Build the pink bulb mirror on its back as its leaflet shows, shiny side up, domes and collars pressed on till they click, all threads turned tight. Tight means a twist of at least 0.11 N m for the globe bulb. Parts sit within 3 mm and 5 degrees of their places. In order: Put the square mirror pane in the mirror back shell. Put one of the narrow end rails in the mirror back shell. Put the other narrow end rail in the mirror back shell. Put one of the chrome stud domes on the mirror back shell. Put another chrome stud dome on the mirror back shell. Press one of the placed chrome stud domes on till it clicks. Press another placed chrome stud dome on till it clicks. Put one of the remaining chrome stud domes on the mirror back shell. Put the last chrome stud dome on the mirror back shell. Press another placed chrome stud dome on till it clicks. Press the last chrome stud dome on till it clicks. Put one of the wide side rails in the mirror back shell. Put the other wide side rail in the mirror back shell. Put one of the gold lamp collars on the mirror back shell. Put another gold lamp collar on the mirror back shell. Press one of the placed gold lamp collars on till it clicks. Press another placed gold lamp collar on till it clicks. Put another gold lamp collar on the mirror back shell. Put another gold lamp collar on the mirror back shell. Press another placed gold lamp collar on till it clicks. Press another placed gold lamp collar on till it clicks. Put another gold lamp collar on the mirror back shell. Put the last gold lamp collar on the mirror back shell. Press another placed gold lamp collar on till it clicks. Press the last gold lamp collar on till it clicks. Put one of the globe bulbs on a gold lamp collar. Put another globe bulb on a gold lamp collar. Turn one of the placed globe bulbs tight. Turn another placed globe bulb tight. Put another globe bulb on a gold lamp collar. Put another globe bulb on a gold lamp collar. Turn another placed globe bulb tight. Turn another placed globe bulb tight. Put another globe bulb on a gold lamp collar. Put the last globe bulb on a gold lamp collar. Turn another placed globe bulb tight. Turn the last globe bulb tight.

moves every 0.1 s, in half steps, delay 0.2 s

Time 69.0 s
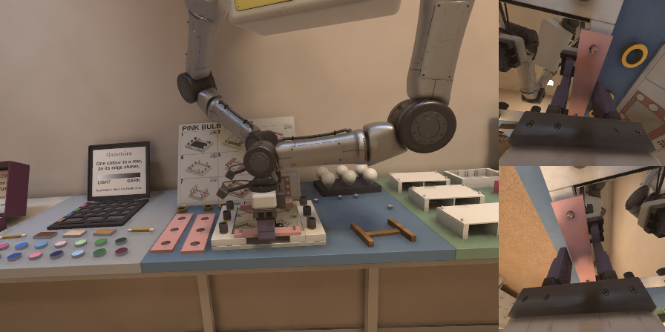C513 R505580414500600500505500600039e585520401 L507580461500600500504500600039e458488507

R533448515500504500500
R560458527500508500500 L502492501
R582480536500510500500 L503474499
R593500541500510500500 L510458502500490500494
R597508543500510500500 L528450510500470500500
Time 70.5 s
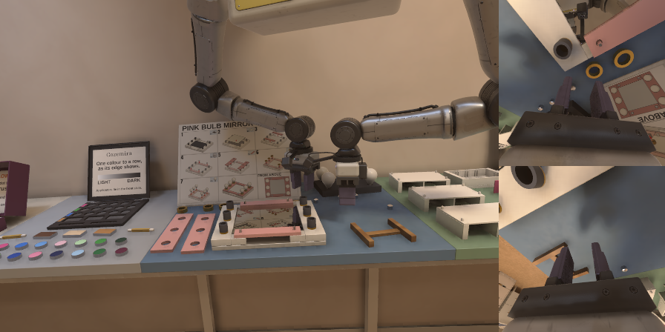C513 R565574440500600500528500596033e638509404 L541573472500600499419500559033e472498502

R594508539500510500500 L580512527500436500500
R590508538501510498500 L578510526502438501500
R579508535501510498500 L567510521502446501500
R560506528500508500500 L552506516500458500500
R537504516 L531504509501474498500
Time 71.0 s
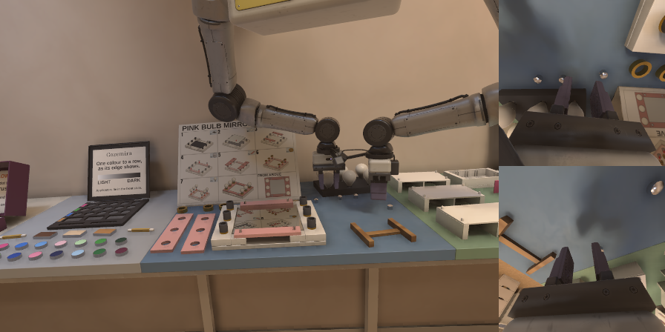C513 R590576451500600500537500593033e651501404 L562576478500600499400500504033e488505494

R515502506 L512502503
L502500501500498500500
L499500502
hold
R500512500 L500512500
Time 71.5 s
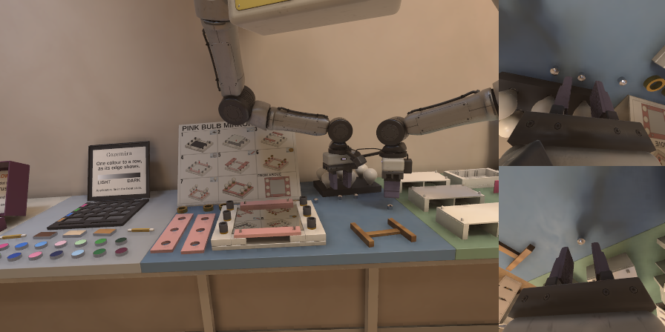C513 R597577454500600500539500592033e653500404 L568577480500600499401500488033e491506492

R496534500 L499534502
R495546502 L499546502503500499500
R497544501 L499544502
R500532500 L500530500
L500514500
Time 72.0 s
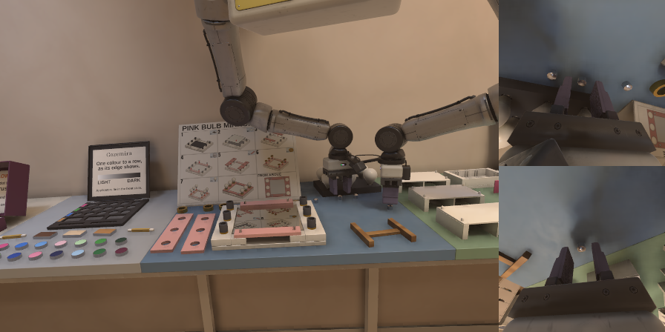C513 R596584454500600500539500592033e650502405 L568584481500600500401500488033e493508490

hold
hold
R500500500502500501467 L500500500500500500467
hold
R500500500
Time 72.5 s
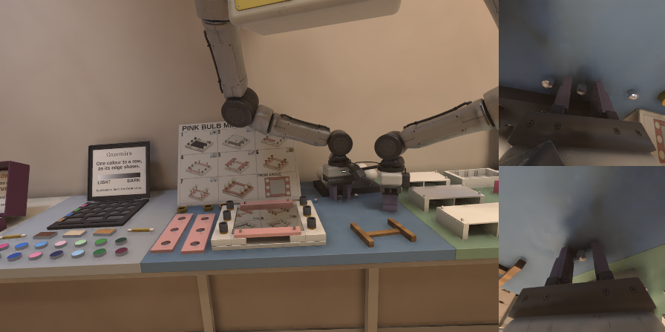C513 R596587454500600500539500592033e649503404 L568587481500600500401500488033e493508489

hold
hold
hold
hold
hold
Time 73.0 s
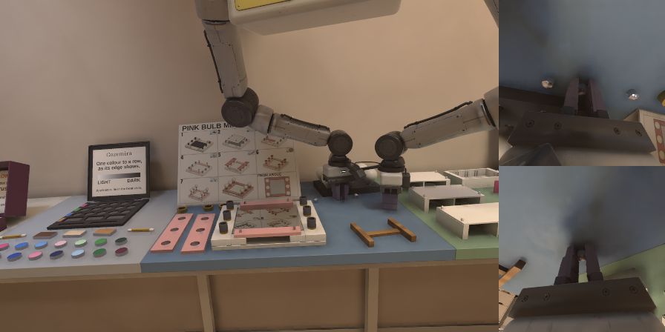C513 R596587454500600501539500592014e649503404 L568587481500600500401500488014e493508489

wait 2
L500488500
R500498500 L498472499
R500488500 L487444494500496500500
R495476498 L471426487500492500500
R470466484 L444438473499488502500
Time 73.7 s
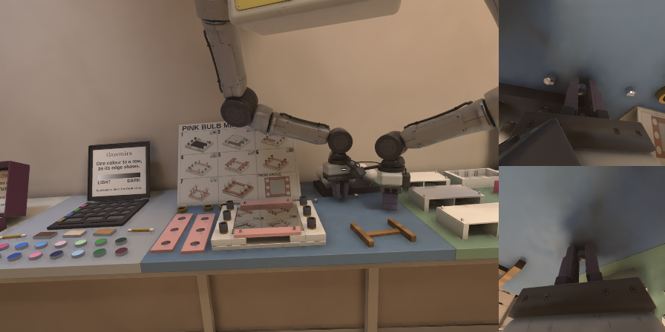C513 R596587454500600501539500592014e649502404 L568583480501600501401501488014e490507491

R440460467e489508495 L417462459499486502500
R416466452 L402484450499484502500
R407476448 L398494449500484500500
R403482448 L398498453500482500500
R402484446 L397500457500482500500
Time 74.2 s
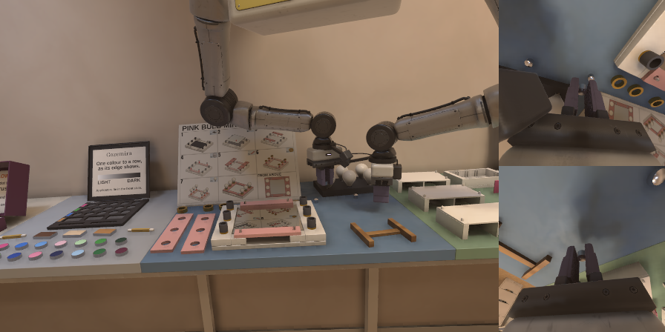C513 R583578447500600501539499592014e645506402 L549571472500600501403500476014e469506489

R403484448 L395500467500484500500
R405484447 L393500475500484500500
R403482448 L391498485499484502500
R403482446 L390498493499484502500
R403484446e424524488 L391498500500484500500
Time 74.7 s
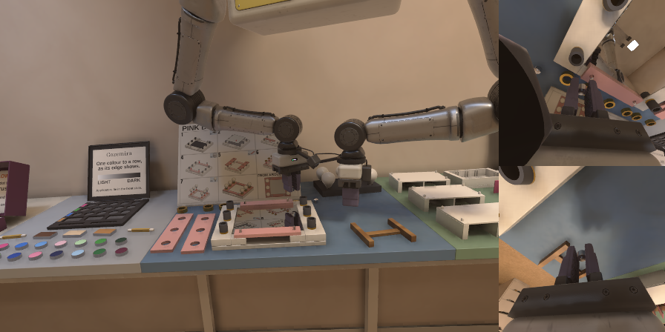C513 R557573433500600501539500592014e628514398 L521571462500600501408501461014e443499483

R403484446e422522489 L394500502500484500500
R404484449 L408500501500486500500
R409488449 L429500502500490500500
R425502456 L462510501
R444516469 L488520501500498500500
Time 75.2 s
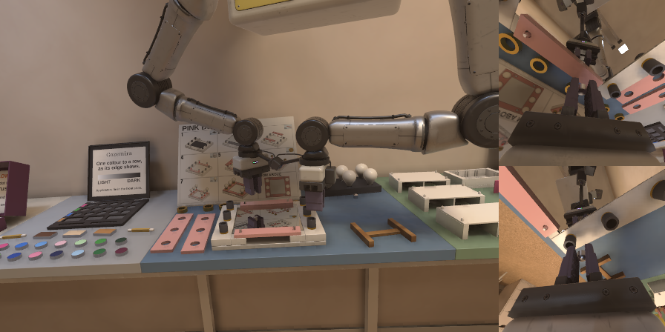C513 R531569419500600501539500592014e607520394 L494570462500600501414500449014e424485481

R474524484 L503516499
R492522494
R500514500
hold
hold
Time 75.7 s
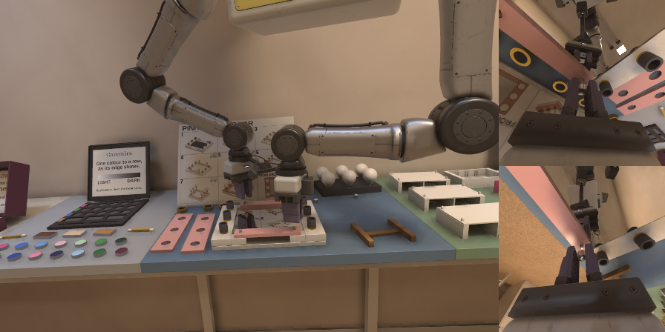C513 R521573413500600501539500592014e600520392 L491573462500600500415500447014e423485480

hold
R502504501 L501506498
R502506501 L502510496
R503508499 L502512496
R500508500 L500510500
R500510500 L499510502
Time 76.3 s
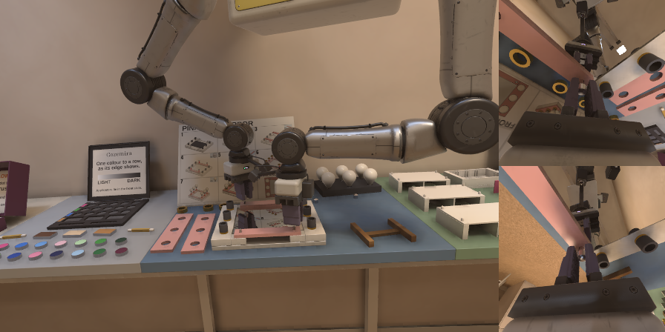C513 R522574413500600501539500592014e600520392 L492574462500600500415500447014e424486479

R500510500 L500508500
R500510500 L500508500
R502510501 L501510498
hold
hold
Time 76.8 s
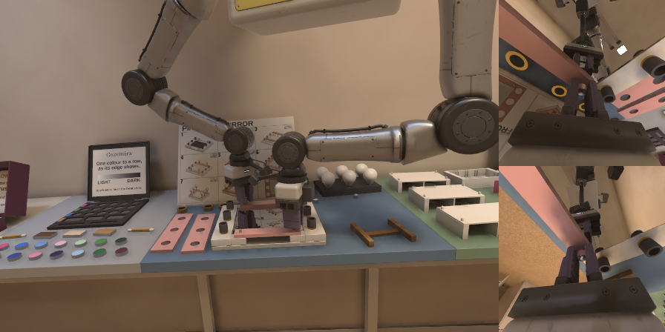C513 R521577413499600501539500592014e600520392 L491577462500600501415500447014e425487479

hold
R503500499501500498510 L501502498498500499510
R503500499500500500509 L501502498498500499509
L501502498500500500500
hold
hold
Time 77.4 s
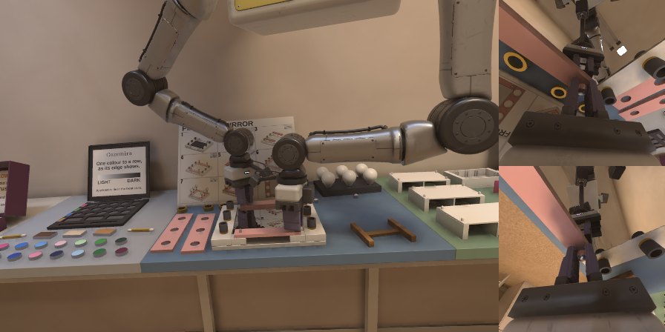C513 R522577413499600500539500592015e600520392 L492577462500600500415500447014e425487479

R498500499
R497498501 L499496502
R497488501498500499500 L499486502
R500478500 L499476502498500499500
R500482500 L499480502
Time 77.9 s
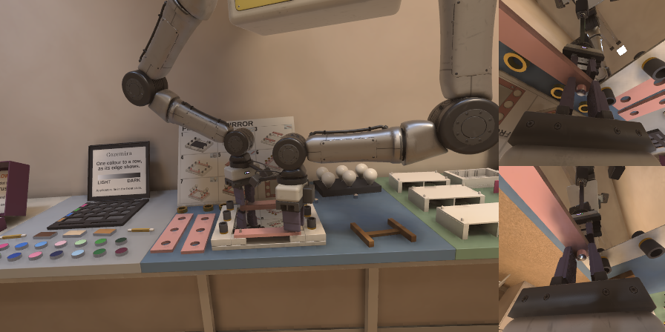C513 R522576413500600500539500592023e600520392 L492576462500600500415500447023e425487479

R500492500
hold
R500500500500500500477 L500500500500500500477
hold
hold
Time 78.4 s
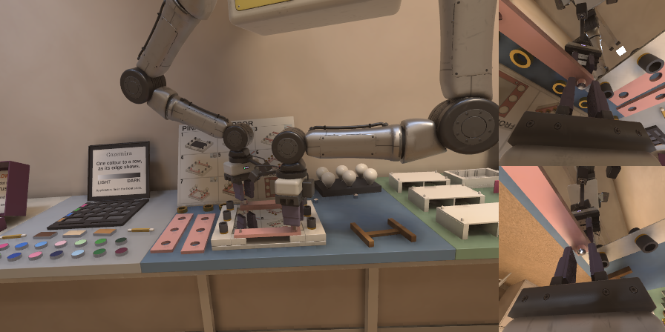C513 R522574414500600500539500592023e600520392 L491574462500600500415500447023e424485480

hold
hold
hold
L500502500
R500506500 L500506500
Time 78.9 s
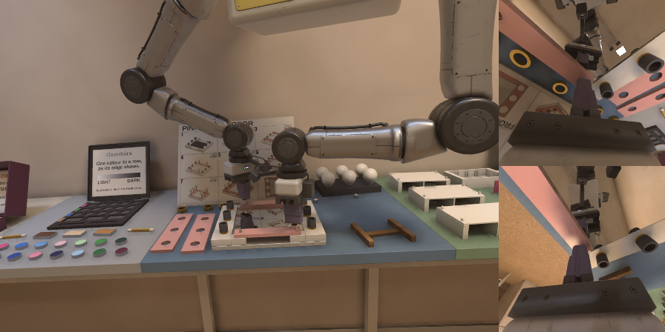C513 R522574413500600500539500592000e600520392 L491574462500600500415500447000e424485480

R500512500 L500514500
R500522500 L500522500
R500532500 L500530500
R500532500 L500532500
R500532500
